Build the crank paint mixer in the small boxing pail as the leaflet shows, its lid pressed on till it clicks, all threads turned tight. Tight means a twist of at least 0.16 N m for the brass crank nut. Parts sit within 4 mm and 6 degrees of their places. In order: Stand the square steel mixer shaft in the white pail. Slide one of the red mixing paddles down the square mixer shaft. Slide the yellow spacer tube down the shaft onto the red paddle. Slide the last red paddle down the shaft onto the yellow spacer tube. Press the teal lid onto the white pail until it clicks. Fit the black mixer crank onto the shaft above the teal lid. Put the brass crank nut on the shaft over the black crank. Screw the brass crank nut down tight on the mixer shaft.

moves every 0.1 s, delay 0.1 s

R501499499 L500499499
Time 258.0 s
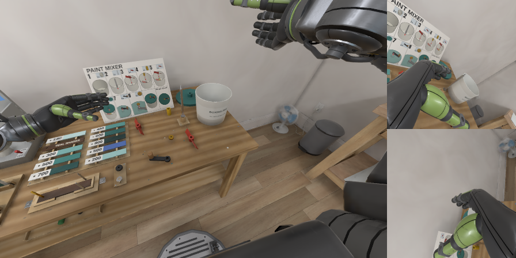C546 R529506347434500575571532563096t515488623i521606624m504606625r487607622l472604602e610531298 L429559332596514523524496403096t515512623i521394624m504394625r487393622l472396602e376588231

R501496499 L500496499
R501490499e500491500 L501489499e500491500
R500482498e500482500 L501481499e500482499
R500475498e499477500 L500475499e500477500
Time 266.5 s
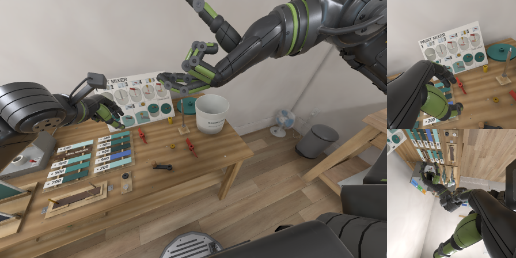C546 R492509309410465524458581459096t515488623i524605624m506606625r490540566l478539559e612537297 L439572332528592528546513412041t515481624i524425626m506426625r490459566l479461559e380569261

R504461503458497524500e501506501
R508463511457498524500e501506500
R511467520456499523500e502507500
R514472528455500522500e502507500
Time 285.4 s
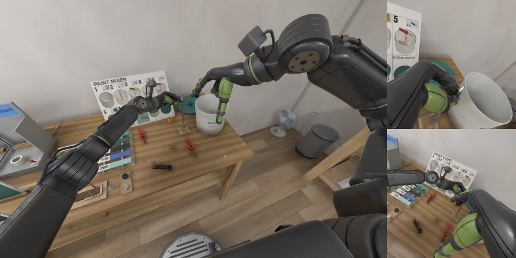C546 R507555327462592490448487584096t515488623i524605624m506606625r490540566l478539559e609545302 L481599396585547523526499403004t515463624i523444626m506446625r490458557l478459552e419579289

L502503495500488500500
L503503495500488499500i499509497r499499499l500499499
L501503496500489499500
L500501497501491499500
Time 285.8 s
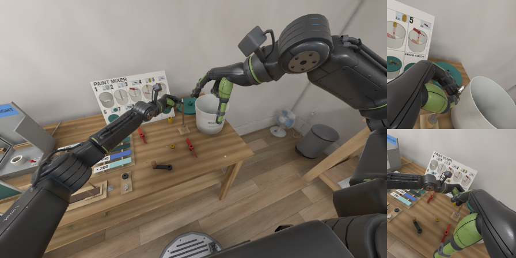C546 R507555327462592490448487584096t515488623i524605624m506606625r490540566l478539559e609545302 L482601395581547536541500409004t515463624i524444626m506446625r490458556l478459551e418581288

L500501498501494500500t502490497i498507498m500505498
L500500498500497500500t501496499i499503499m500502499
Lt500501500i500499500m500499500
Lt500503500i500497500m500497500
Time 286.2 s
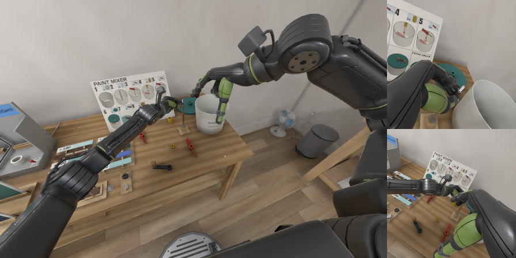C546 R507555327462592490448487584096t515488623i524605624m506606625r490540566l478539559e609545302 L482602395577547544549500413004t515464624i524444626m507446625r489457556l478458551e420587286

Lt500505500i500495500m500494500
Lt500510500i500490499m500489500r500501502l501502502
Lt500506500i499492499r501502506l501503504
Li499495499r500501504l500502504
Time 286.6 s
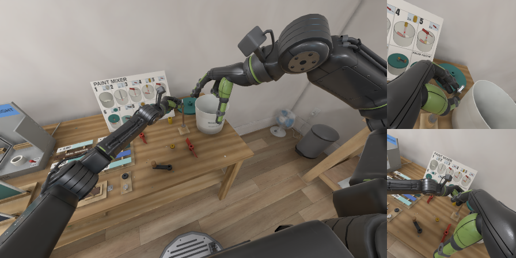C546 R507555327462592490448487584096t515488623i524605624m506606625r490540566l478539559e609545302 L482601395577547544549500413019t514471624i524436625m507437625r490458557l478459552e420587286

Lr500501507l500501503
L499499499500503500500i500501500l500499504
L499499499500507500500r500501505
L499498500500510500500r500500502
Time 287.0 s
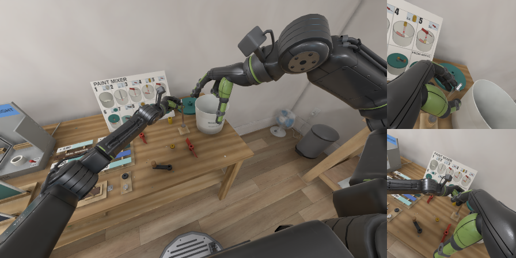C546 R507555327462592490448487584096t515488623i524605624m506606625r490540566l478539559e609545302 L482602395578547541546500411024t515472624i524434625m507434625r490460564l478460557e419584287

L498499501500511500500r500500501l501500501
L497498501501511500500e502485507
L497498501501510500500
L500498500500509500500l500501501
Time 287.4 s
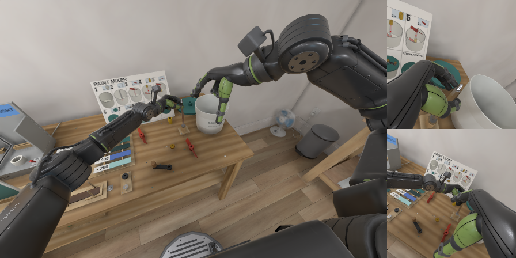C546 R507555327462592490448487584096t515488623i524605624m506606625r490540566l478539559e609545302 L482602396583547529533500406023t515472624i524435625m507434625r490460566l479460558e418578289

L501498498500507500500
hold
hold
L500499498500501500500m500501500
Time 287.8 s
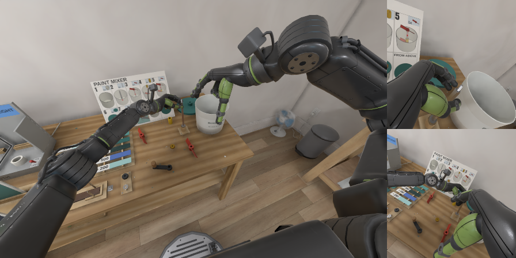C546 R507555327462592490448488584096t515488623i524605624m506606625r490540566l478539559e609545302 L482602396586547521523500403023t515472624i524435625m507434625r490460566l478461559e421579290

Lt500496500i500504500m500505500
hold
L499498498t500496500m500505500
Lt500496500i500504500m500505500
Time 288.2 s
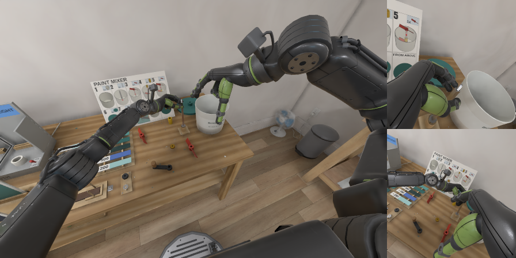C546 R507555327462592490448487584096t515488623i524605624m506606625r490540566l478539559e609545302 L482602396586547520522500403017t515470624i524437625m507438625r490460566l478461559e422579290

Li500504500m500505500
Lt500496500i500504500m500505500
Lt500496500i500504500m500505500
Lt500501500i500504500m500501500
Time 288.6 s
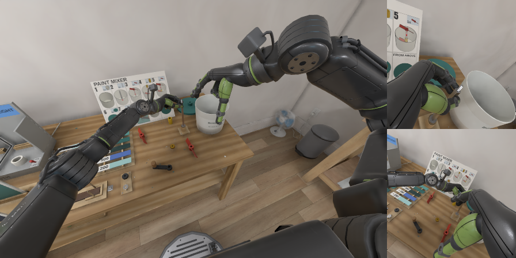C546 R507555327462592490448487584096t515488623i524605624m506606625r490540566l478539559e609545302 L482602396586547520523500403009t515466624i524442625m507443625r490460566l478461559e422579290

Li500504500m500500499
Lt500497499i499500500m500502499
Lt501490497i499501499m499505498r500500499
Lt502484495i499503498m499507497r500500497l501500497
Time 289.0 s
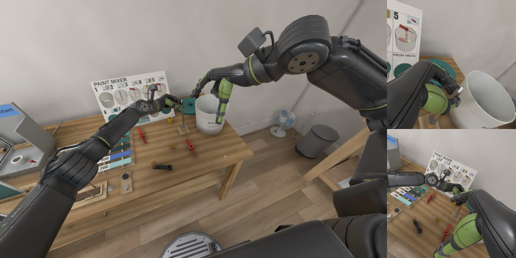C546 R507555327462592490448487584096t515488623i524605624m506606625r490540566l478539559e609545302 L482602396586547520523500403008t515467624i523444625m507444625r490460566l478461559e422579290

Lt502484495i499506497m499508496
Li499506498r500500497
L500494498m500509496r500500497l501499498
L500488498t501486496l501499498
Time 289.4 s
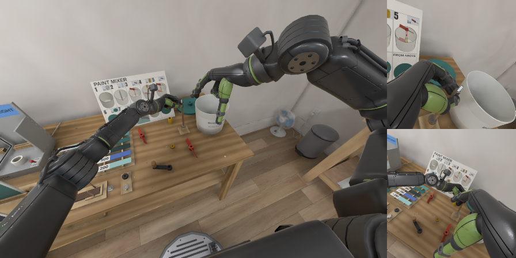C546 R507555327462592490448487584096t515488623i524605624m506606625r490540566l478539559e609545302 L482602396586547520523500403005t515465624i523444625m506444625r490460562l479461556e421579290

L499487498r500500497l500500498
Lr500499497l500500498
hold
Lr500499497l500499498
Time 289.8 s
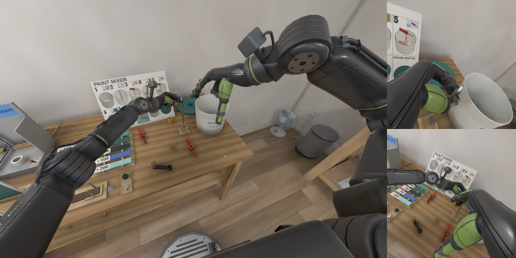C546 R507555327462592490448487584096t515488623i524605624m506606625r490540566l478539559e609545302 L482599396586547520523500403005t515465624i523445625m507445625r490459559l479460554e420578290

L500497498
L500492498
L500484498r500499499l500499499
L499478498
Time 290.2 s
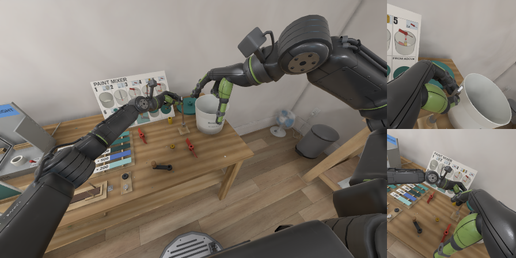C546 R507555327462592490448488584096t515488623i524605624m506606625r490540566l478539559e609545302 L482596396586547520523500403005t515465624i523445625m507445625r490459557l478459552e420576290

L499477497
L499478498m498509496r499499499
L499481498
L499487498e498491501
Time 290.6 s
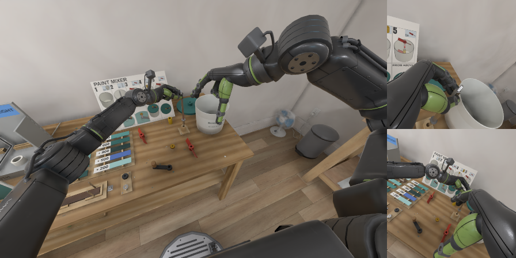C546 R507555327462592490448487584096t515488623i524605624m506606625r490540566l478539559e609545302 L482588396586547520523500403005t515465624i523444625m507445625r490458556l478458551e418573291

L499494498
hold
hold
L500496498
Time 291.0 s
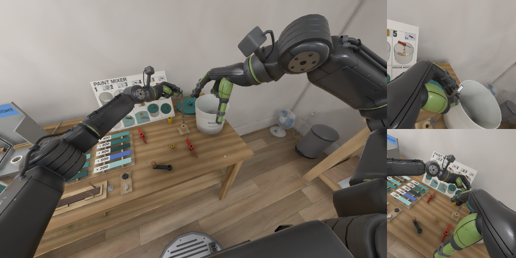C546 R507555327462592490448488584096t515488623i524605624m506606625r490540566l478539559e609545302 L482586396586547520523500403005t515465624i523444625m506445625r489458556l478458551e417570291

L500483498
L499468498
L499456497
L499449497
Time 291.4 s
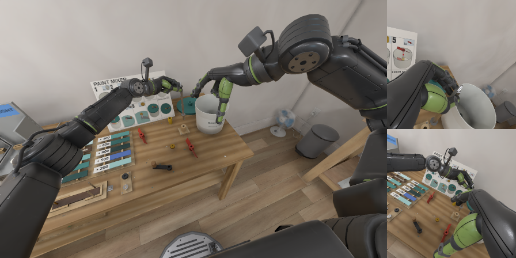C546 R507555327462592490448488584096t515488623i524605624m506606625r490540566l478539559e609545302 L482574396586547520523500403005t515465624i523444625m506445625r489458556l478458551e416564292

L499447498
L499452498e505473504
L500461498e505477503
L500472498e506485502
